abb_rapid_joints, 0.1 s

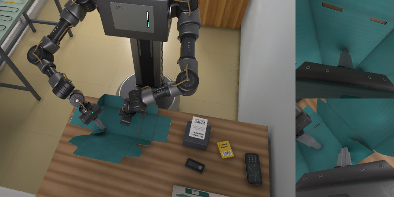R joints 63 34 -78 92 -46 -13 71, 592 -93 45, 30 57 -77, 88 -48 0, 0. L joints 72 13 -90 82 -65 -8 64, 523 4 17, 0 -35 -94, 100 -1 0, 0. Torso joints 702. Base. Camera 1083 313 1239, -50 -14 -85, -20 98 -5
T_ROB_R: MoveAbsJ [63.1,33.6,-78.5,92.2,-45.8,-13.1,71.2], vmax, fine, tool0;
T_ROB_R: g_MoveTo 0.0;
T_ROB_L: MoveAbsJ [72.5,12.7,-89.6,82.4,-65.1,-8.3,63.7], vmax, fine, tool0;
T_ROB_L: g_MoveTo 0.0;
Set_torso [702.3];
Set_base [0.0,0.0,0.0];

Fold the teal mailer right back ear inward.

T_ROB_R: MoveAbsJ [66.8,38.5,-78.3,95.4,-49.3,-6.6,70.0], vmax, fine, tool0;
T_ROB_L: MoveAbsJ [72.0,12.5,-89.9,81.8,-64.8,-8.3,63.3], vmax, fine, tool0;
Set_torso [701.3];
